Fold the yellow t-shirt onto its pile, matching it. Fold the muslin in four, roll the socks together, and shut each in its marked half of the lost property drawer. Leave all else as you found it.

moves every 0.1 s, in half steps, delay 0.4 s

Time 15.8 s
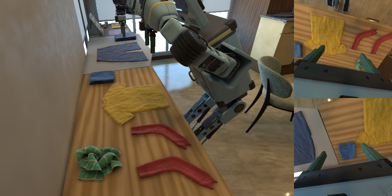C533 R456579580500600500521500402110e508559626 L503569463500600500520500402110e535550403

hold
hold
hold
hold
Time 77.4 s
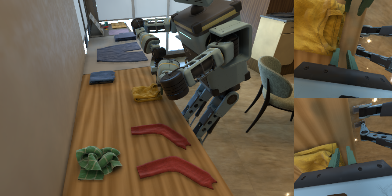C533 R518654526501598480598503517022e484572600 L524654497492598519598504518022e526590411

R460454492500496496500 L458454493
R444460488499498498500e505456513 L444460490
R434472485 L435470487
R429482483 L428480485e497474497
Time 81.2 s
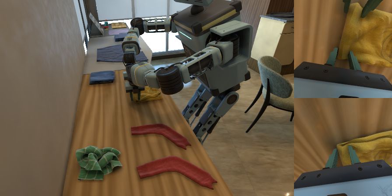C533 R473657515505598481598499520034e483571595 L478657488496598519598500520034e522587416

hold
hold
hold
hold
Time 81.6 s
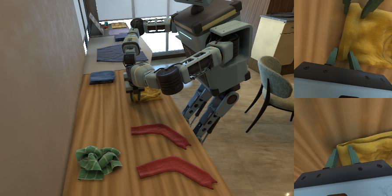C533 R473658515505598481598499520034e483572594 L478658488496598519598500520034e522587416

hold
R500504500 L500506500
R500506500
hold
hold
L498508501
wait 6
R499506498500500500493 L500506500501498502493
hold
R500506500499500503493 L498508501501500502493
R498506501499500503493
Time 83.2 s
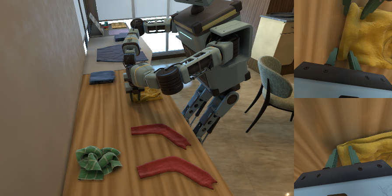C533 R473658515505598481598499520034e483572594 L478658488496598519598500520034e522587416

R498506501500500500493 L497506499498500501493
R498508501500500500493
R498508501500500500493 L499508498500500500495
L499508498
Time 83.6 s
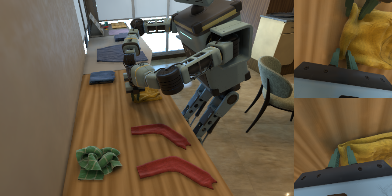C533 R474658515504598481598499520020e483572594 L478658489496598519598501520021e522588416

R498506501501500502496 L499508498500500500497
hold
R498508501500500500497 L499508498500500500497
hold
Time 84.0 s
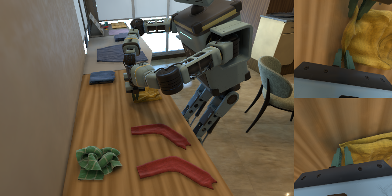C533 R474658515505598481598499520011e483572595 L478658489495598519598501520010e522587416

hold
hold
hold
hold
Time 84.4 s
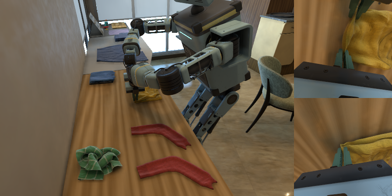C533 R473658515504598481598500520006e483572595 L478658489495598519598501520006e522587416

hold
hold
hold
hold
R500506500
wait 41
R500496500 L499498498
R501484502502500499500 L499486498497498499500
R500466500 L502468499
R502452499501500502500 L505452502
R504448500 L507446502
R507448502 L507448502
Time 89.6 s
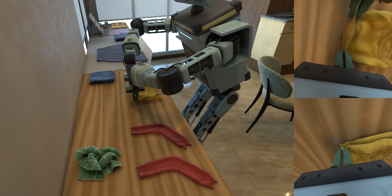C533 R474657515505598481598499520006e483572595 L478658488496598519598501520006e522587416

R510450503500498500500e503468507 L512450502502498499500
R514450503e504466511 L516452502
R519452503e505470513 L519450503
R521454505499498498500e505474513 L521454505
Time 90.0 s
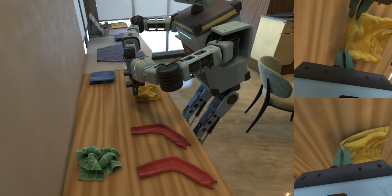C533 R474647515504598482598500520006e483567596 L479647489495598518598501521006e521583414

R521454505 L524454506502498499500
R521454505 L524454506
R523454504498500501500 L523452504
R523454504 L524454506
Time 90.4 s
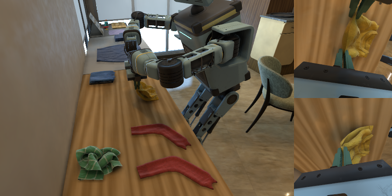C533 R478635516504598481598500521006e484559600 L483635490495598519598501521006e522576412

R521452505 L524454506
R521454505e509470512 L524456506
R523454504e509468507 L525454503
R524456506 L526456505e503470497
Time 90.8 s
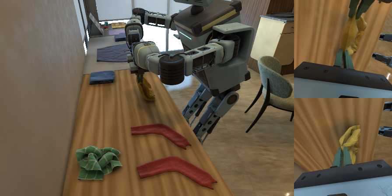C533 R483626517504598480598500522006e485555602 L488626490495598520597500522006e523573410

R521454505 L521454505e502470499
R514450503 L517452504e502472499
R510452503 L512452502e502474499
R504450500 L505450502e502474499
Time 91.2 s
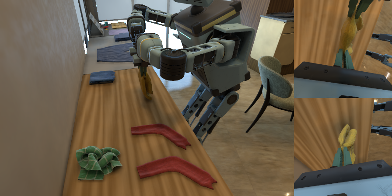C533 R488616518504598480598500522006e487548604 L493616491495598519597500522006e523567409

R502458499 L503460501e501480502
R502472499 L501472502e501484502
R500484500 L500486500
R500496500
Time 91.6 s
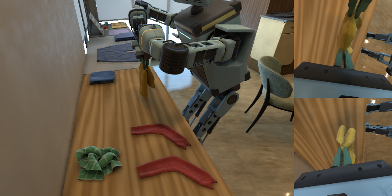C533 R491605519504598480598500522006e489543606 L496606492495598519597501522006e524561409

hold
hold
hold
hold
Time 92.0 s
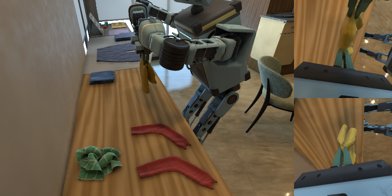C533 R491600519504598480598500522006e491540606 L497601492495598519597500522006e524557410

hold
hold
hold
hold
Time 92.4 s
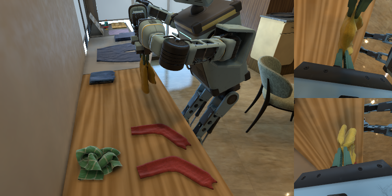C533 R491600518504598480598500522006e491540606 L497601492495598519597500522006e524557410

hold
hold
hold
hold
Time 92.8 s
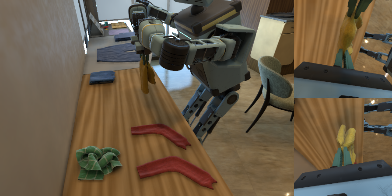C533 R491600518504598480598500522006e491540606 L497601492495598519597500522006e524557410

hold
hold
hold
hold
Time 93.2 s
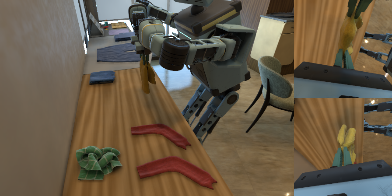C533 R491600518504598480598500522006e490540606 L497601492495598519597500522006e524557410

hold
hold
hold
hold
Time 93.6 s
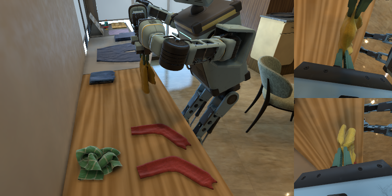C533 R491600518504598480598500522006e490540606 L497601492495598519597500522006e524557410

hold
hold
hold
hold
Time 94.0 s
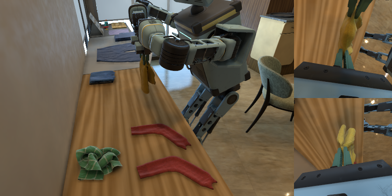C533 R491600518504598480598500522006e490540606 L497601492495598519597500522006e524557410

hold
B500497500
B501492500
B502488500
B503484500
